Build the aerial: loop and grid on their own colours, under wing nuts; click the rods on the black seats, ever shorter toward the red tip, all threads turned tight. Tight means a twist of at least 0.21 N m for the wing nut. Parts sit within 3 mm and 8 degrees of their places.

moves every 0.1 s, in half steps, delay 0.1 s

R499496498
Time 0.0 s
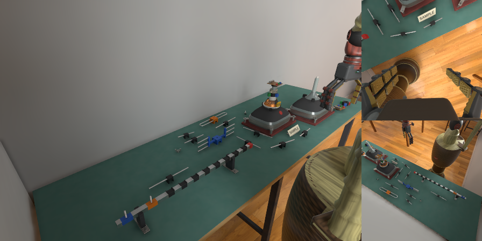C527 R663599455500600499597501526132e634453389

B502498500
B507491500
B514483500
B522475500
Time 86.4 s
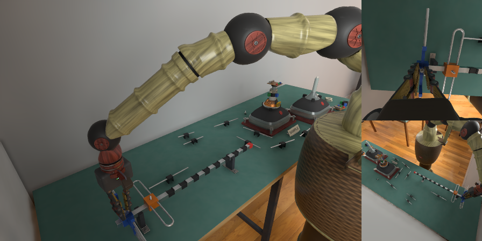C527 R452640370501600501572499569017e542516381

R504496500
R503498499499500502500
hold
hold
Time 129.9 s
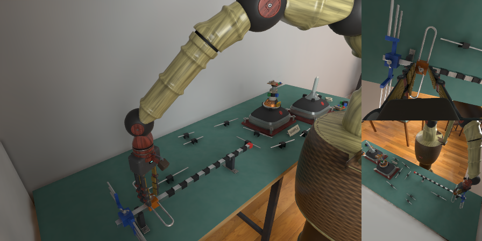C527 R471639384500600500559500581039e551499389

R503496499502416501500
R503496499502400501500
R503496499500398500500
R503496499500400500500
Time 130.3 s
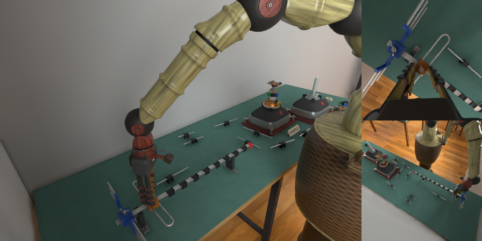C527 R471639384500600500503500600039e551500389

R503496499502400501500
R503496499502398501500
R503496499500398500500
R503496499500400500500
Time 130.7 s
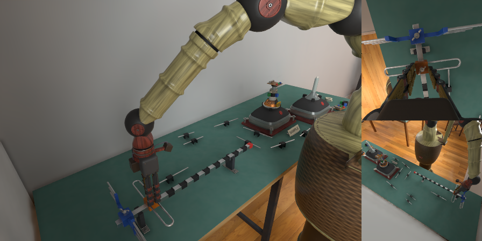C527 R471640384500600500432500574039e551500389

R503496499502400501500
R504496500502400501500
R503494499500400500471
R503494499500398500500
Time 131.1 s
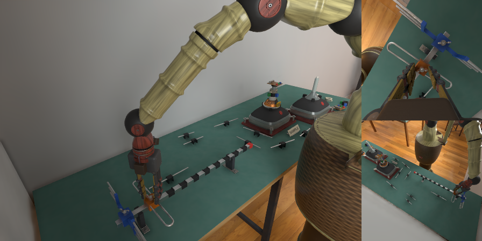C527 R471640384500600500400500507039e551500389

R503496499502406501500
R503496499502442501500
R503496499500480500500
hold
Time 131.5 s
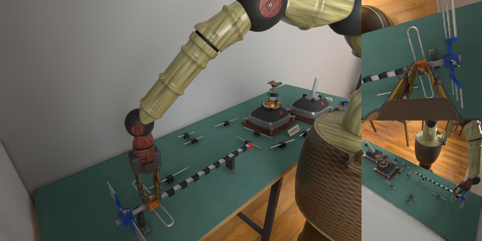C527 R471639384500600500411500454030e551499389

hold
hold
hold
R506496501500500500500
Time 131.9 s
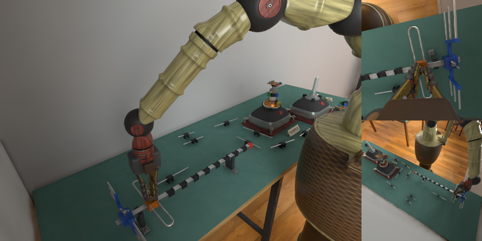C527 R471640384500600500412500453013e551499389

hold
R506496501500500500497
R506496501500502500497
R506496501501502498497
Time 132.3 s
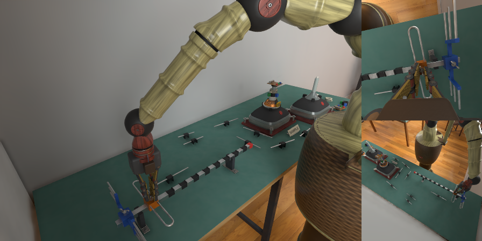C527 R471640384499600500412499453012e551499389

hold
hold
R506496501500534500500
R506496501500566500500
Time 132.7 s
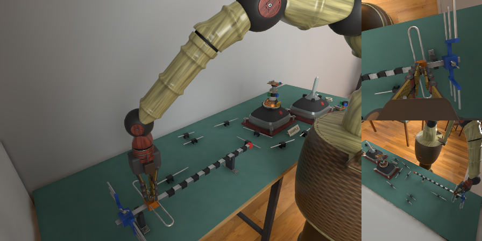C527 R471640384500600500410500456012e551499389

R506496501501578498500
R506496501499580497500
R507496500498578499500
R507496500498574499500
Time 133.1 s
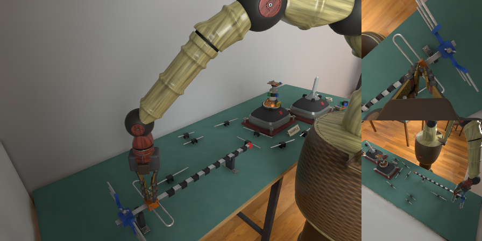C527 R471639385500600500401500511014e551499389

R504496500499572497500
R504496500499568497500
R504496500499544497500
hold
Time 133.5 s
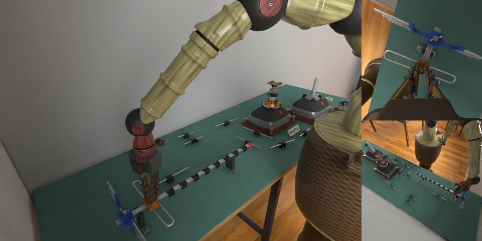C527 R471639384499600500417499555015e551499389

R504496500501508498500
hold
hold
R503496502499504497523
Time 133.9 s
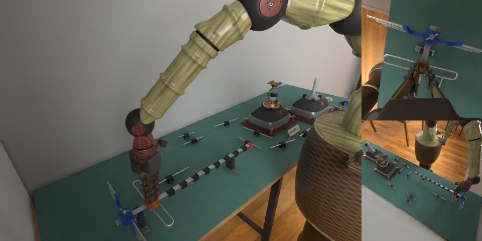C527 R471639384499600500418499558016e551499389

hold
hold
R504496500500504500500
hold
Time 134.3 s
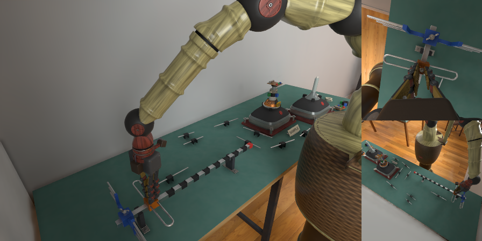C527 R471639384500600500418500558017e551499389

hold
hold
hold
hold
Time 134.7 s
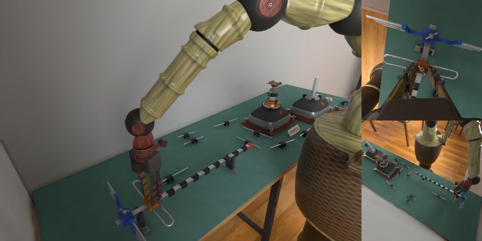C527 R471639385500600500419500559039e551499389

hold
hold
R502488501
R503478502
R506460506
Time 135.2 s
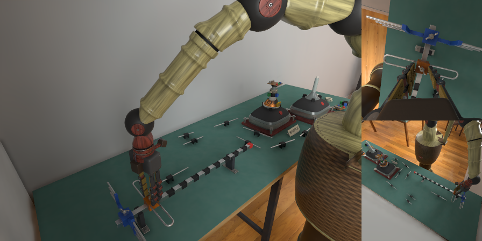C527 R471638385500600500419500559039e551498389

R509448515
R514456539
R520480559500500500495
R524510576500502500500
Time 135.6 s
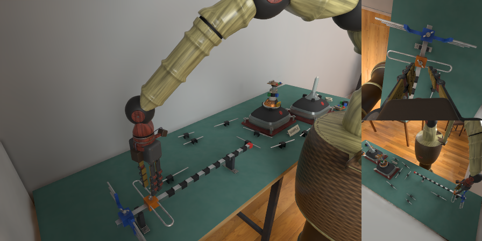C527 R473630391500600500419500559039e555492393

R525530581500506500500
R527542582501512498500
R527544582501518498500
R527546582502522501500
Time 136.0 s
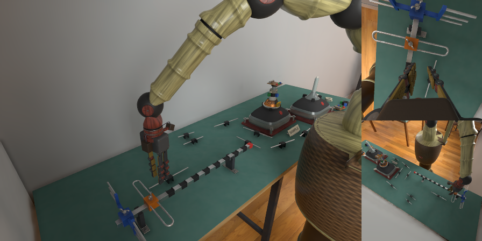C527 R478638408501600500423501564034e554495403

R526546579502524501500
R523540570502524501500
R519532556502522501500
R516520535500516500500
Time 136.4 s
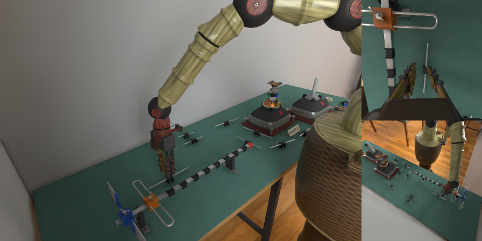C527 R483648425501600500436501577034e553501413

R508508517
R505500503502502501500
hold
hold
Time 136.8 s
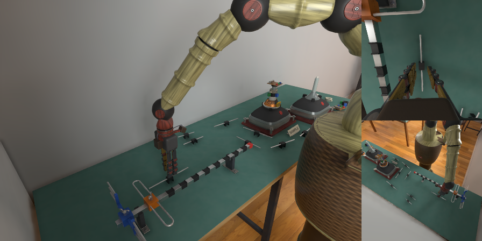C527 R484651428500600500440500580034e553502414

hold
R500506500
R501516498
R503522499
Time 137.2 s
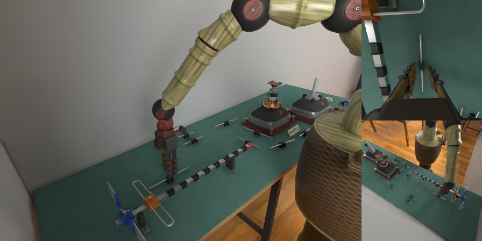C527 R484652428500600500440500580034e552504414

R501520498500502500476
R503516499
R503512499
hold
